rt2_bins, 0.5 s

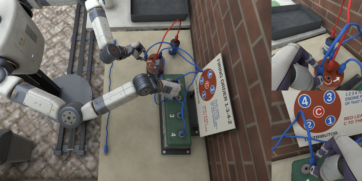R 830 -179 192, 32 57 -76, 87 -49 0, 3, tips 16 34 124, 16 60 125, 6 45 63, -10 43 56, -22 42 51. L 684 -28 181, 63 -16 -76, -24 -97 0, 4, tips 16 -32 124, 16 -58 125, 6 -45 63, -10 -43 56, -22 -42 51. Base. Camera 666 -543 1031, -3 36 -93, 100 0 -3

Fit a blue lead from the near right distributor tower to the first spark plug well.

0 128 129 127 128 128 128 255 128 128 128 128 127 127 128 128 128 128 128 128 128 128 128 130 128 125 128 128 128 255 128 128 128 128 128 128 128 128 128 128 128 128 128 128 128 128 128 128
